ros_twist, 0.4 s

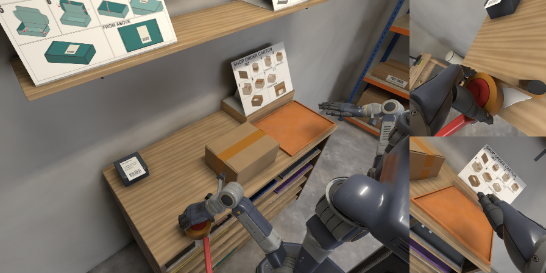R 367 -411 152, 31 5 -95, 94 17 31, 29, tips 56 104 74, 27 143 97, 4 153 102, -18 144 98, -40 124 84. L 430 396 48, 0 0 -100, -63 -77 0, 96, tips 16 12 123, 21 -106 124, 4 -104 125, -13 -101 122, -28 -99 105. Base. Camera 74 648 932, 55 -45 -70, -63 -78 0

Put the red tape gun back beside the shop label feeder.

right_twist: {linear: {x: 0.001, y: 0.001, z: 0.000}, angular: {x: 0.00, y: 0.00, z: 0.00}}
right_gripper: {position: 0.029}
right_thumb: {thumb_x: 0.000, thumb_y: 0.000, thumb_z: 0.000}
right_index: {index_x: 0.000, index_y: 0.000, index_z: 0.000}
right_middle: {middle_x: 0.000, middle_y: 0.000, middle_z: 0.000}
right_ring: {ring_x: 0.000, ring_y: 0.000, ring_z: 0.000}
right_little: {little_x: 0.000, little_y: 0.000, little_z: 0.000}
left_twist: {linear: {x: 0.087, y: 0.003, z: 0.032}, angular: {x: 0.00, y: 0.00, z: 0.00}}
left_gripper: {position: 0.087}
left_thumb: {thumb_x: 0.000, thumb_y: 0.000, thumb_z: 0.000}
left_index: {index_x: 0.000, index_y: 0.000, index_z: 0.000}
left_middle: {middle_x: 0.000, middle_y: 0.000, middle_z: 0.000}
left_ring: {ring_x: 0.000, ring_y: 0.000, ring_z: 0.000}
left_little: {little_x: 0.000, little_y: 0.000, little_z: 0.000}
cmd_vel: {linear: {x: 0.000, y: 0.000}, angular: {z: 0.000}}
